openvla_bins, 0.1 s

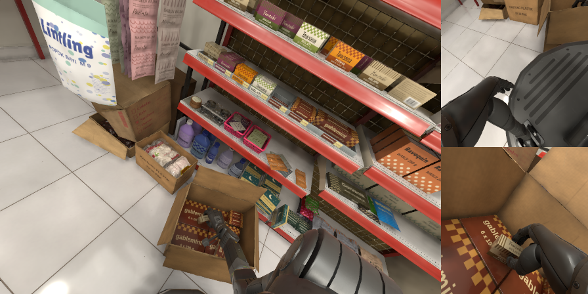R -75 406 903, -41 41 81, -21 -91 36, 24, tips 15 29 123, 24 67 125, 6 68 124, -10 40 61, -21 41 55. L -312 621 352, 0 78 62, 51 53 -67, 96, tips 15 12 123, 21 -106 124, 4 -106 125, -13 -107 122, -28 -104 102. Base. Head -48 29. Camera 1048, 34 -63 -70

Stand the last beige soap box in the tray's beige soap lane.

129 127 127 128 128 128 25 128 128 128 128 128 128 128 128 128 128 128 128 128 128 128 128 128 128 128 128 128 255 128 128 128 128 128 128 128 128 128 128 128 128 128 128 128 128 128 128 128 128
